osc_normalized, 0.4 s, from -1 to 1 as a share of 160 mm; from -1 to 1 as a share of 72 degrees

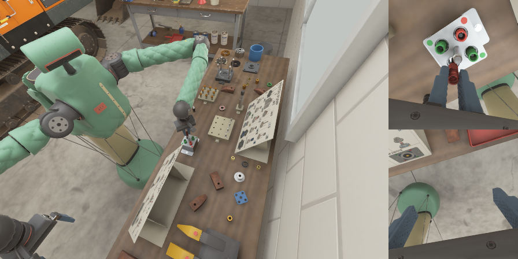R 507 -580 359, 0 0 -100, 0 -100 0, 110. L 629 69 124, 0 0 -100, -67 -75 0, 15. Base. Camera 968 -387 984, -30 48 -83, 90 42 -8

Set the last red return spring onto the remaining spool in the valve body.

[-0.003, -0.001, 0.001, 0.000, 0.000, 0.000, -1.00, -0.002, 0.000, -0.066, 0.000, 0.000, 0.000, 0.82, 0.000, 0.000, 0.000]
